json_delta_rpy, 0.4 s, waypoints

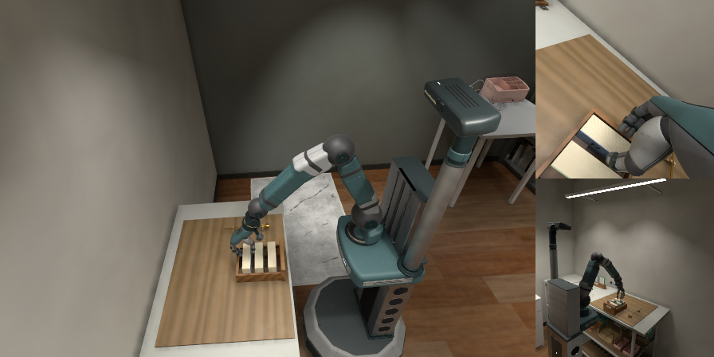R 536 17 118, -22 6 -97, 97 -8 -22, 36, tips 16 22 124, 21 72 125, 4 73 125. Base. Camera 443 769 1129, -2 -76 -64, -100 7 -5

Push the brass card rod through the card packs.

{"arm": {"position": {"x": -0.3, "y": -0.1, "z": 51.5}, "grip": 0.38, "thumb": {"thumb_x": 0.0, "thumb_y": -1.2, "thumb_z": 0.0}, "index": {"index_x": 0.0, "index_y": 0.8, "index_z": 0.0}, "middle": {"middle_x": 0.1, "middle_y": -0.9, "middle_z": 0.0}}, "base": {"forward": 0.1, "left": 0.0, "turn_left": 0.0}}
